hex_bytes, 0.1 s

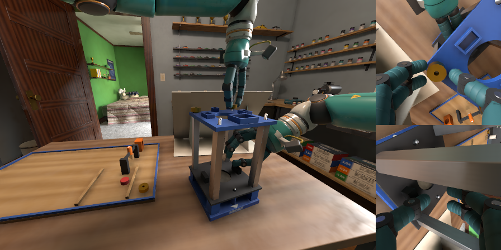R 128 189 307, -81 58 4, -58 -81 3, 21, tips 0 -19 145, 12 19 146, -12 19 146. L 124 42 356, 0 100 0, -57 1 -82, 28, tips 0 23 146, 12 -22 146, -12 -23 146. Base. Head 19 17. Camera 286, 0 30 96, 100 0 0

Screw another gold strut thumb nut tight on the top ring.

800800800800800800C528008008008008008008008008008097FE7FD7F780252FC76800800800800800800800800800800800800800800
